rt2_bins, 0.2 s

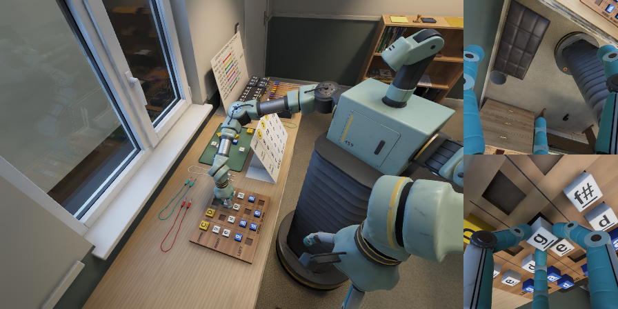R 501 -315 857, -3 10 -99, -75 65 8, 31, tips 0 -22 146, 21 13 147, -21 12 146. L 559 209 1352, 0 0 -100, 0 -100 0, 142, tips 0 82 147, 71 -41 147, -71 -41 147. Base. Camera 776 196 1820, -37 -58 -73, -81 59 -6

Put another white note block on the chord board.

0 129 128 127 126 131 119 225 128 128 128 128 128 128 128 128 128 128 128 128 128 128 128 0 128 128 128 128 128 128 128 128 128 128 128 128
